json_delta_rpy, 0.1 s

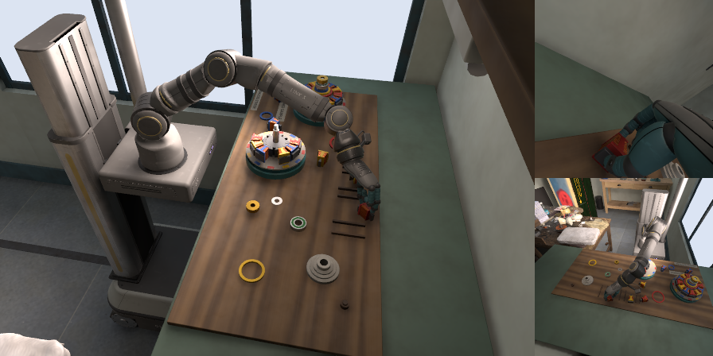R 664 -165 46, 15 -22 -96, 55 -80 26, 16, tips 13 20 104, 13 60 105, 5 37 60. Base. Camera 546 -849 765, -13 71 -69, 98 18 0

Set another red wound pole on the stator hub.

{"arm": {"position": {"x": -0.5, "y": 0.4, "z": 6.7}, "rotation": {"roll": 0.0, "pitch": 0.0, "yaw": 0.2}, "grip": 0.01, "thumb": {"thumb_x": 0.0, "thumb_y": 1.2, "thumb_z": 0.0}, "middle": {"middle_x": 0.0, "middle_y": 0.1, "middle_z": -2.1}}}
